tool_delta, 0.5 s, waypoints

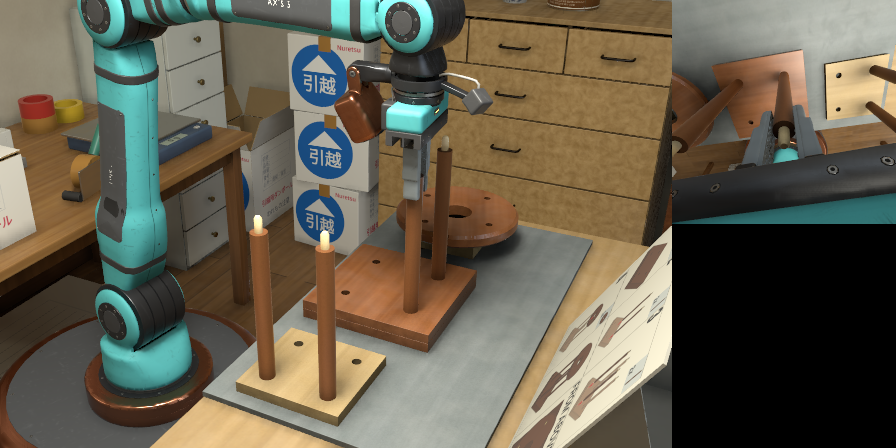R 101 422 961, 0 100 0, -41 0 -91, 21. Camera 659, 0 45 90, 100 1 0

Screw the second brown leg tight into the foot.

R500500500500500499515
